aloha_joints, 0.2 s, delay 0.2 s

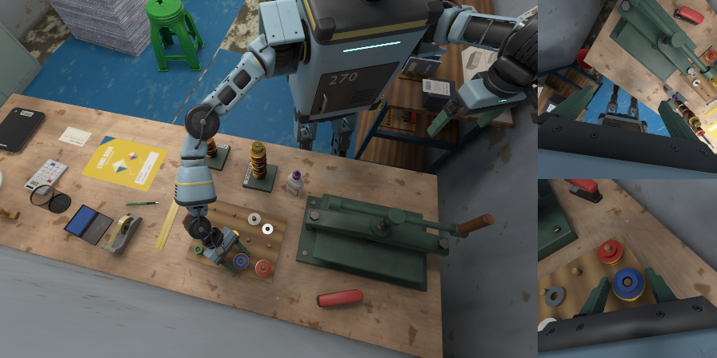R joints 81 59 -115 52 -11 42 -96, 543 -499 44, 52 48 -70, 68 -73 0, 61. L joints 121 14 -75 75 -71 116 -112, 427 61 496, 0 0 -100, 0 -100 0, 110. Torso joints 520. Base. Camera 694 -418 985, -42 7 -91, 20 98 -1
[2.105, 0.242, -1.302, 1.301, -1.241, 2.017, -1.951, 1.00, 1.418, 1.025, -2.013, 0.906, -0.197, 0.731, -1.667, 0.56, 0.520, 0.000, 0.000, 0.000]

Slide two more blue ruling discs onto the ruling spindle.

[2.104, 0.241, -1.302, 1.300, -1.241, 2.017, -1.951, 1.00, 1.383, 1.008, -1.994, 0.876, -0.179, 0.730, -1.689, 0.56, 0.521, 0.000, 0.000, 0.000]
